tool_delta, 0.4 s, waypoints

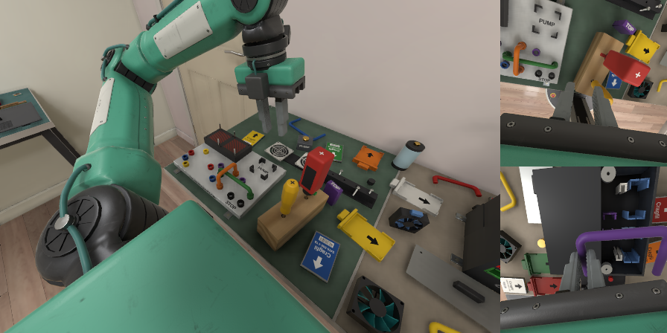R 643 268 104, -15 99 -2, 56 11 82, 10. L 50 213 321, 19 98 -8, 79 -20 -58, 26. Base. Camera 475, 0 71 70, 100 0 0

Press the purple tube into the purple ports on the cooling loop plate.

R632424510504531485490 L527646507474504488500 B500500500
